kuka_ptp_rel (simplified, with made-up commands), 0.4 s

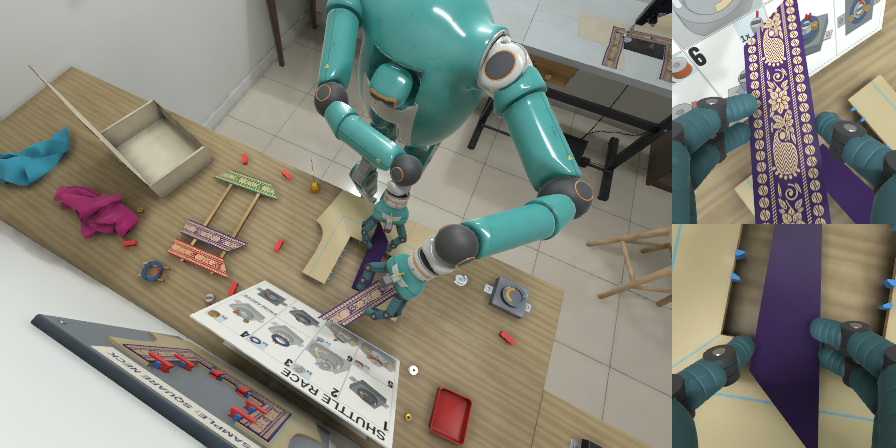R joints 85 -10 -60 63 36 -85 144, 461 254 66, 43 17 -89, 46 -88 6, 40, tips 0 -29 145, 12 25 146, -12 31 147. L joints 57 71 -31 92 78 -63 93, 619 332 180, 58 -26 -77, -42 -91 -1, 41, tips 0 30 145, 12 -26 146, -12 -30 147. Torso joints 470. Base. Camera 762 365 858, -30 -28 -91, -68 74 0

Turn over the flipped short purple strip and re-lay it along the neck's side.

R: PTP_REL {A1 -2.21, A2 2.84, A3 -1.52, A4 7.27, A5 -0.12, A6 -4.01, A7 -0.04}
R: GRIP(25.2)
L: GRIP(26.1)
